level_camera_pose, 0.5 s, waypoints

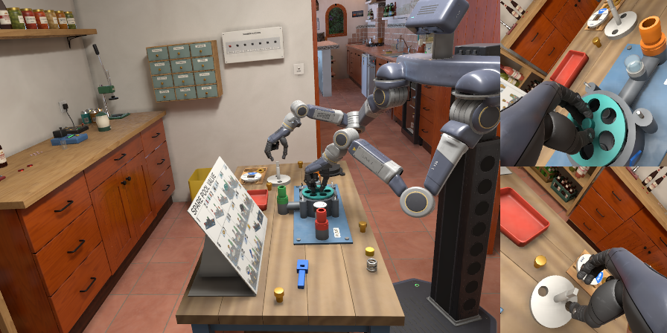R 72 543 1579, 0 100 0, -100 0 -5, 37, tips 15 21 124, 24 73 125, 7 73 125, -10 40 66, -22 39 59. L 198 569 1257, -1 100 0, 84 1 -54, 11, tips 15 -33 124, 24 -60 125, 6 -59 126, -10 -43 56, -22 -42 51. Base. Camera 659, -3 34 94, 100 10 0
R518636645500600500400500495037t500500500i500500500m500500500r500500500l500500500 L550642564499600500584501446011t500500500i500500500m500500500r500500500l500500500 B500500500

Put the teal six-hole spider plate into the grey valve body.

Rl500500499 L550650564499600501584501445000t502482494i497509496m500510496r499500500
